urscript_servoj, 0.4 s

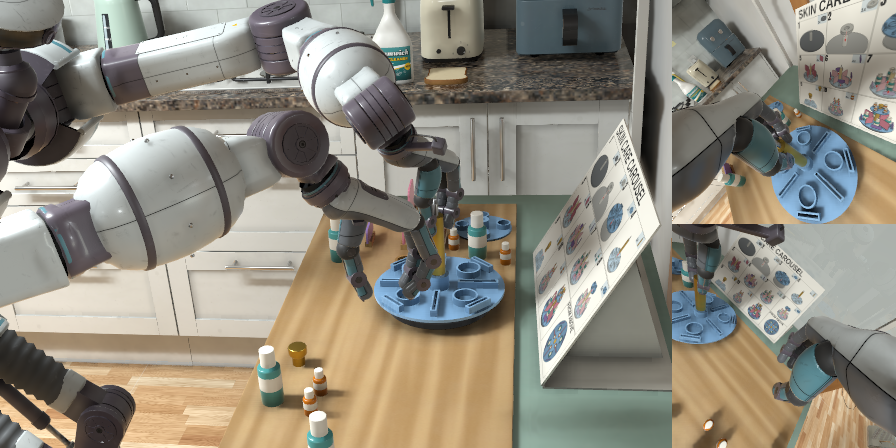R joints 134 61 -91 102 -99 64 -153, 802 -293 213, -1 0 -100, 95 30 -1, 38, tips 21 29 153, 34 87 155, 9 87 155. L joints 134 14 -98 79 71 -110 125, 846 5 164, 0 1 -100, -43 -90 -1, 19, tips 22 -38 154, 34 -76 154, 9 -78 155. Torso joints 327. Base. Camera 963 -1377 821, -18 89 -42, 98 16 -8
servoj([2.3411, 1.0641, -1.5836, 1.7853, -1.7271, 1.1143, -2.6748]) # right
rq_move(174) # right
set_thumb([0.021, 0.029, 0.153]) # right
set_index([0.034, 0.087, 0.155]) # right
set_middle([0.009, 0.087, 0.155]) # right
servoj([2.3349, 0.2409, -1.7122, 1.3872, 1.2369, -1.9116, 2.1837]) # left
rq_move(215) # left
set_thumb([0.022, -0.038, 0.154]) # left
set_index([0.034, -0.076, 0.154]) # left
set_middle([0.009, -0.078, 0.155]) # left
set_torso([0.327])
set_base([0.000, 0.000, 0.0000])

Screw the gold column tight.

servoj([2.3380, 1.0613, -1.5858, 1.7835, -1.7296, 1.1121, -2.6733]) # right
set_thumb([0.022, 0.029, 0.153]) # right
set_index([0.034, 0.086, 0.155]) # right
servoj([2.3843, 0.3633, -1.7692, 1.5732, 1.1511, -1.6138, 1.8135]) # left
rq_move(254) # left
set_thumb([0.024, -0.069, 0.142]) # left
set_index([0.031, -0.063, 0.150]) # left
set_middle([0.008, -0.063, 0.148]) # left
set_torso([0.329])
